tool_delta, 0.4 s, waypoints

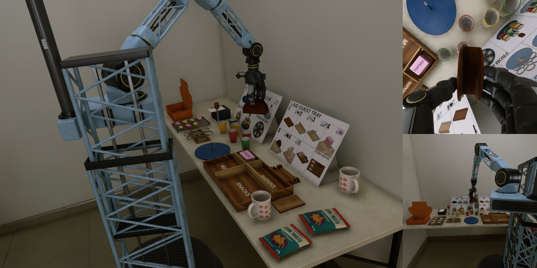R 235 549 1629, 0 100 1, 51 -1 86, 42, tips 0 -33 175, 30 32 178, 0 32 178, -30 32 178. Base. Camera 822, -5 40 91, 99 12 0

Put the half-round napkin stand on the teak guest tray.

R501500500500500500485t500529490i500483496m500483496r500482495 B397504458
